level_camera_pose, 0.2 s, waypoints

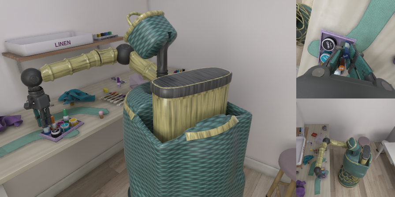R -528 524 912, 0 100 1, -88 0 47, 14. Base. Camera 597, -2 42 91, 100 4 0
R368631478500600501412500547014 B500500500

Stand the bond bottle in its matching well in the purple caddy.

R368631478501600501412500547010
